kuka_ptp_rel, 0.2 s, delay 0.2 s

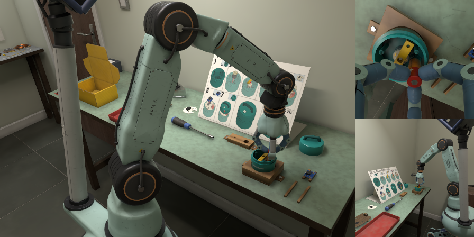R joints 26 8 113 7 49 60, 363 -172 84, 0 1 -100, 1 -100 -1, 14, tips 0 -15 132, 13 6 132, -13 7 132. Torso joints 146. Base. Camera -364 -526 687, 60 63 -50, 68 -73 -10

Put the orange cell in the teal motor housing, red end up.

PTP_REL {A1 0.00, A2 0.20, A3 0.32, A4 0.07, A5 -0.54, A6 -0.09}
GRIP(0.0)
